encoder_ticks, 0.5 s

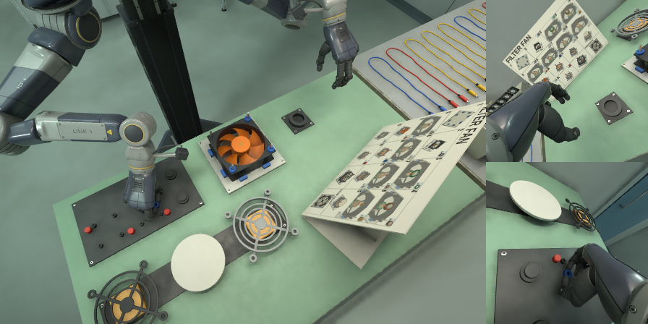R joints 54 72 -101 111 33 -93 100, 469 -245 -3, 0 0 -100, 77 -64 0, 6, tips 18 32 106, 18 61 108, 7 44 67, -10 41 60, -21 40 54. L joints 77 58 -52 117 59 -99 15, 423 349 146, 1 0 -100, -100 0 -1, 62, tips 15 -8 124, 23 -85 125, 6 -85 125, -10 -40 66, -22 -39 60. Torso joints 550. Base. Camera 785 -153 680, -40 24 -88, 51 86 0
2658,2869,897,3309,2421,993,3186,6,18,32,106,18,61,108,7,44,67,-10,41,60,-21,40,54,2928,2708,1460,3384,2714,918,2214,62,15,-8,124,23,-85,125,6,-85,125,-10,-40,66,-22,-39,60,550,0,0,2048

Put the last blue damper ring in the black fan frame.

2663,2915,975,3350,2489,961,3124,0,18,35,105,18,57,107,7,45,65,-11,42,58,-21,41,52,2928,2708,1460,3385,2714,918,2214,62,15,-8,124,23,-85,125,6,-85,125,-10,-40,66,-22,-39,59,550,0,0,2048
